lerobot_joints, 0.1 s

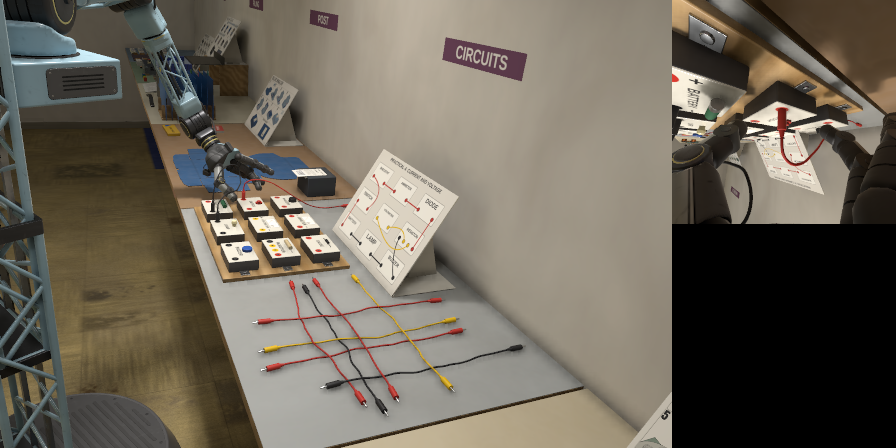R joints -41 83 -19 81 -36 45 59, 707 109 78, 14 -74 -66, 99 16 3, 99, tips 0 -63 176, 30 124 157, 0 60 178, -30 125 156. Torso joints 807. Base. Camera -431 -1201 712, 72 58 -39, 65 -76 8
{"j1.pos": -40.9, "j2.pos": 83.1, "j3.pos": -19.0, "j4.pos": 81.0, "j5.pos": -36.3, "j6.pos": 45.2, "j7.pos": 58.7, "grip.pos": 65, "thumb_x.pos": 0.0, "thumb_y.pos": -62.6, "thumb_z.pos": 176.0, "index_x.pos": 30.3, "index_y.pos": 124.3, "index_z.pos": 157.2, "middle_x.pos": 0.0, "middle_y.pos": 60.1, "middle_z.pos": 178.4, "ring_x.pos": -30.3, "ring_y.pos": 124.8, "ring_z.pos": 156.4, "t1.pos": 807.5, "forward.pos": 0.0, "left.pos": 0.0, "turn_left.pos": 0.0}

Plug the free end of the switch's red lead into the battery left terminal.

{"j1.pos": -41.5, "j2.pos": 81.9, "j3.pos": -18.8, "j4.pos": 81.7, "j5.pos": -36.0, "j6.pos": 45.9, "j7.pos": 58.5, "grip.pos": 66, "thumb_x.pos": 0.0, "thumb_y.pos": -62.8, "thumb_z.pos": 175.8, "index_x.pos": 30.3, "index_y.pos": 125.0, "index_z.pos": 157.3, "middle_x.pos": 0.0, "middle_y.pos": 60.0, "middle_z.pos": 178.5, "ring_x.pos": -30.3, "ring_y.pos": 124.1, "ring_z.pos": 157.7, "t1.pos": 807.6, "forward.pos": 0.0, "left.pos": 0.0, "turn_left.pos": 0.0}
